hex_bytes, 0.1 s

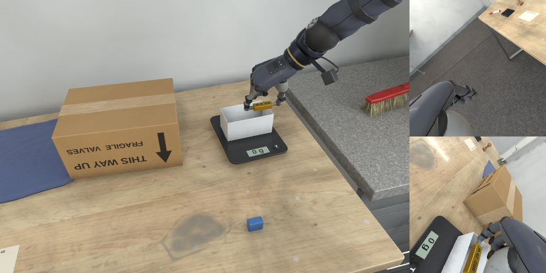R 127 475 672, -7 96 27, -98 -1 -19, 47, tips 14 4 125, 15 89 126, 6 44 67, -10 42 60, -21 40 54. L 156 338 8, 0 100 0, 97 0 23, 96, tips 15 12 123, 21 -106 124, 4 -106 125, -13 -107 122, -28 -104 102. Camera 619, -3 65 76, 100 5 0

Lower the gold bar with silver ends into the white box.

72C8578537FB7E37CCA91800800800800800800800800800800800800800800800800800800800800800000800800800800800800800800800800800800800800800
